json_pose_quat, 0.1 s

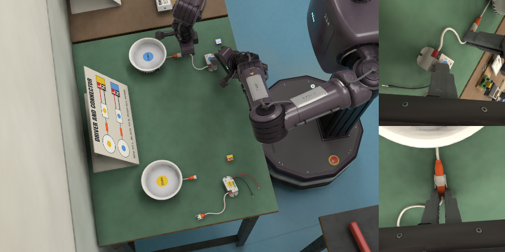R 523 -162 13, -2 0 -100, 2 -100 0, 8. L 430 -101 36, 45 -55 -71, 45 -55 71, 0. Base. Camera 641 773 1735, -4 -35 -93, -99 17 -2
{"right": {"position": [0.523, -0.162, 0.013], "rotation": [0.001, -1.000, -0.012, 0.009], "gripper": 0.008}, "left": {"position": [0.430, -0.101, 0.036], "rotation": [0.362, 0.869, 0.311, 0.129], "gripper": 0.000}, "base": [0.000, 0.000, 0.000]}

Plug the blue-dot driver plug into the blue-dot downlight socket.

{"right": {"position": [0.522, -0.162, 0.013], "gripper": 0.024}, "left": {"position": [0.430, -0.100, 0.034], "rotation": [0.360, 0.870, 0.311, 0.128]}}
